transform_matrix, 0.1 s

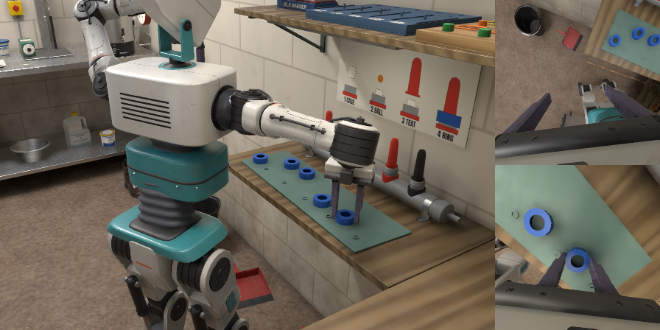R 240 -440 25, 0 1 -100, 12 -99 -1, 52. L 328 196 325, 0 0 -100, 0 -100 0, 128. Base. Camera -879 -827 718, 76 49 -42, 54 -84 -1
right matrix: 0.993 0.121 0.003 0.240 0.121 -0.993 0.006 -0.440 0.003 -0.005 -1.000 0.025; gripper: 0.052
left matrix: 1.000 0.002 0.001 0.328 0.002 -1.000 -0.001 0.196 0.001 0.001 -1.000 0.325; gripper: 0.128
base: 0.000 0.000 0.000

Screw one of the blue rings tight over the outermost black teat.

right matrix: 0.977 0.212 0.003 0.240 0.212 -0.977 0.006 -0.440 0.004 -0.005 -1.000 0.044; gripper: 0.047
